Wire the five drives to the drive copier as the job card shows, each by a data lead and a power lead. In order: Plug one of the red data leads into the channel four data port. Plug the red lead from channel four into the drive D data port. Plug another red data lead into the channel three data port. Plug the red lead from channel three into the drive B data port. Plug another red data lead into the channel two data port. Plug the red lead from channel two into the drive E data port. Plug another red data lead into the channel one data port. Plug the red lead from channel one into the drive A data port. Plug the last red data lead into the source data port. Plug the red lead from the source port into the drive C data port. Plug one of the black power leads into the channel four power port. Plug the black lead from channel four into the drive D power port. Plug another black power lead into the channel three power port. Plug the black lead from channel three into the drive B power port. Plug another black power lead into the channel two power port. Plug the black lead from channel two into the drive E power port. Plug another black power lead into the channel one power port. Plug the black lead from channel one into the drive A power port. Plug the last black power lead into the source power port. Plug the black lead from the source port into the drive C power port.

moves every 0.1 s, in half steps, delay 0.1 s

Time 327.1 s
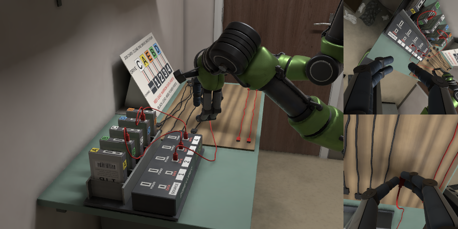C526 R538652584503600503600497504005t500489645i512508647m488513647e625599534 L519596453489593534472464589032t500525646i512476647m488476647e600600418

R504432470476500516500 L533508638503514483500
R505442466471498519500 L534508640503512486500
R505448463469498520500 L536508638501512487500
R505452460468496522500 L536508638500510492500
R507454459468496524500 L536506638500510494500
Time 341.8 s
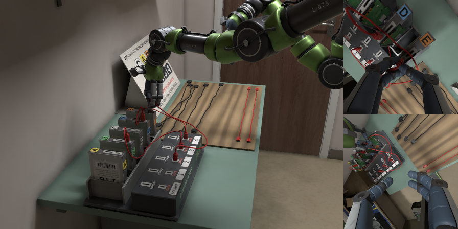C526 R547596551467592481570538560031t500475645i512523647m488523647e633601529 L484632537493597477453517587000t500504641i512491648m488503641e556560473

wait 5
R499500499
hold
hold
R499498499
hold
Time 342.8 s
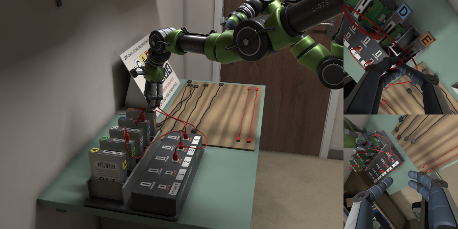C526 R547596551467592481570538560031t500475645i512523647m488523647e633601529 L484633537493597477453517587000t500503641i512490648m488503640e555560473

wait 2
L506510491
L506504491
L506498491
L504494493
L506492494
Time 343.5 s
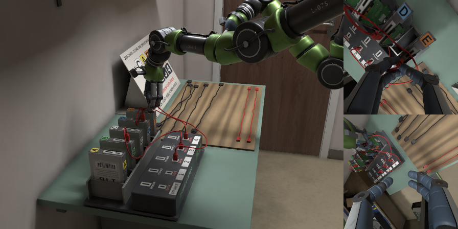C526 R546596551467592481570538560031t500475645i512523647m488523647e633601529 L484632536493597477454517587000t500504641i512491648m488503640e556561473

hold
R504498496
L506494494
hold
hold
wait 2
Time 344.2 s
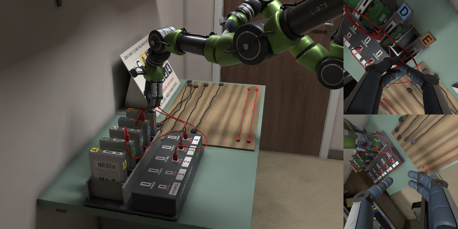C526 R546596551467592481570538560031t500475645i512523647m488523647e633601529 L484632536494597477454517587000t500504642i512491648m488504640e556562472

R506498494
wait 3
R504498496
hold
hold
L504496496t500474481i500534479m500511492
L504498496t500492494i500515491m500495501
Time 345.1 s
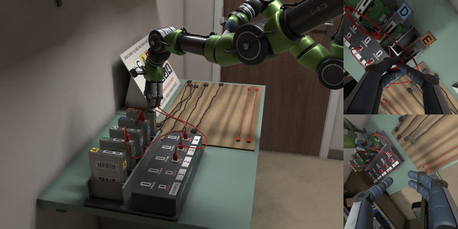C526 R547596551467592481570538560031t500475645i512523647m488523647e634601529 L484632536494597477454517587000t500504642i512491648m488504640e556562472

Lt500518503i500488498m500473506
L504498496t500529504i500477498m500470506
Lt500532504i500474499m500465505
L503496497t500518502i500477499m500473501
L501486496t500505500i500491499m500480499
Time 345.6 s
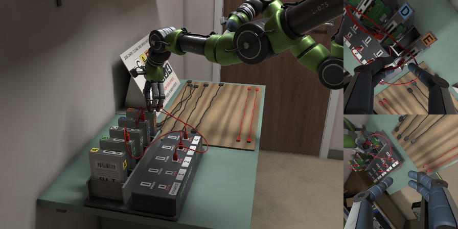C526 R547596551467592481570538560031t500475645i512523647m488523647e634601529 L484632536494597477454518587038t500529645i512473647m488475647e556561473

L501474496i500499500m500488499
L503466494i500503501m500494499
L501456496i500503501m500499500
R498498487 L503434497i500503500m500502500
R494498477500500497500 L503406497i500502500m500505500
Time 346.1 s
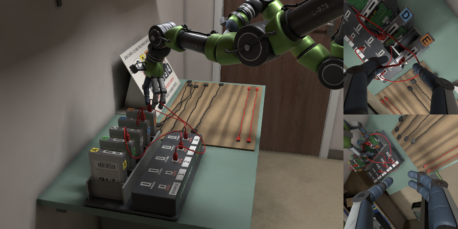C526 R547596551467592481570538560031t500475645i512523647m488523647e634601529 L484627536494597477454518587056t500535645i512466647m488456646e557563472

R492498468 L503384497i500501500m500508501
R488498461499500496500 L504374490499500501500m500508501
R487500448497500494500 L511390472497502506500
R482500435498498493500 L521416450497502509500
R478500425498498493500 L533452423499500507500m500502500
